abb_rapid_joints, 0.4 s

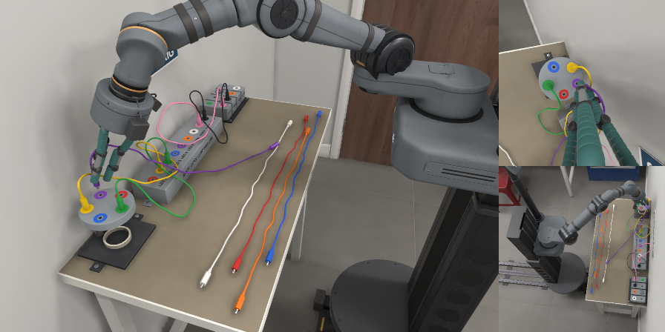R joints 0 -40 58 48 -24 56 -90, 719 380 169, 42 19 -89, 76 45 46, 15. Torso joints 763. Base. Camera 234 837 632, 26 -75 -61, -95 -32 -1
MoveAbsJ [-0.3,-40.0,58.2,47.9,-24.2,55.7,-89.9], vmax, fine, tool0;
g_MoveTo 15.3;
Set_torso [763.0];
Set_base [0.0,0.0,0.0];

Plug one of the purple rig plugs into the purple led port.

MoveAbsJ [0.4,-40.8,59.9,48.4,-23.9,53.1,-88.4], vmax, fine, tool0;
g_MoveTo 6.1;
Set_base [0.1,0.0,0.0];
